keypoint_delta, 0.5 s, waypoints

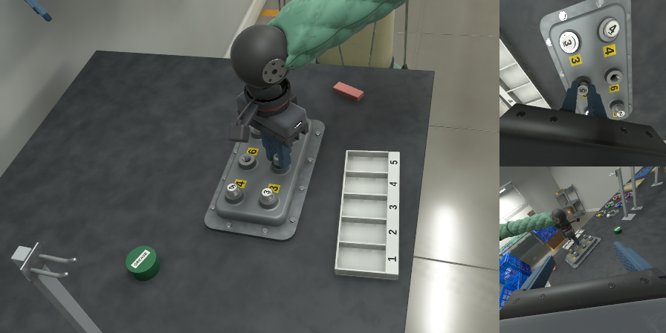R -384 433 846, 62 27 -74, -79 27 -56, 110. L -51 655 608, 0 100 0, -70 0 71, 19. Camera 718, -11 74 67, 99 15 0

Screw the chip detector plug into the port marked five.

R500500500500500500500500500 L501501500534499491466499508
